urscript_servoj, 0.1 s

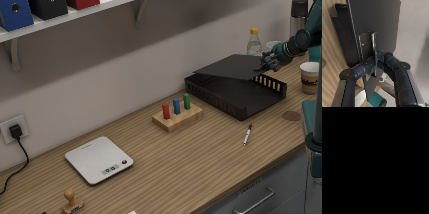R joints 12 -69 15 143 21 -29 -10, 436 273 1079, 54 54 -64, 46 45 77, 0, tips 0 -3 120, 10 6 123, -10 6 123. Torso joints 786. Camera -970 339 1769, 83 20 -51, 17 -98 -11
servoj([0.2008, -1.2038, 0.2619, 2.4900, 0.3591, -0.4988, -0.1718])
rq_move(255)
set_thumb([0.000, -0.003, 0.120])
set_index([0.010, 0.006, 0.123])
set_middle([-0.010, 0.006, 0.123])
set_torso([0.786])

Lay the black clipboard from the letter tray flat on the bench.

servoj([0.1561, -1.3576, 0.2867, 2.4286, 0.6893, -0.5137, -0.3435])
set_thumb([0.000, 0.021, 0.101])
set_index([0.010, -0.019, 0.108])
set_middle([-0.010, -0.018, 0.108])
